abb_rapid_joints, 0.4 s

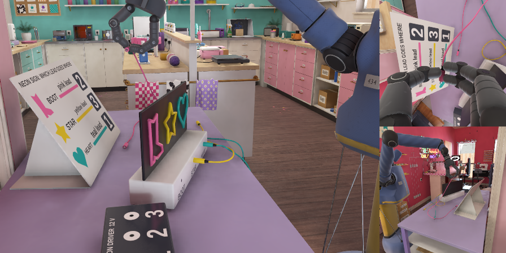R joints 141 31 -128 92 -78 17 -12, 881 -314 300, 36 -20 -91, -82 40 -42, 2, tips 0 -14 159, 15 10 161, -15 12 161. Torso joints 504. Base. Camera 1203 697 391, -43 -85 -30, -89 46 -1
MoveAbsJ [140.8,30.9,-127.9,91.8,-77.6,16.9,-12.0], vmax, fine, tool0;
g_MoveTo 2.4;
Set_thumb [0.0,-14.1,159.4];
Set_index [15.2,9.6,160.5];
Set_middle [-15.2,12.0,160.9];
Set_torso [504.1];
Set_base [0.0,0.0,0.0];

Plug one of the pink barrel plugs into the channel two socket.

MoveAbsJ [138.1,21.8,-126.5,86.2,-76.4,19.8,-17.7], vmax, fine, tool0;
g_MoveTo 0.0;
Set_thumb [0.0,2.7,148.2];
Set_index [15.2,-3.4,152.4];
Set_middle [-15.2,-3.1,152.7];
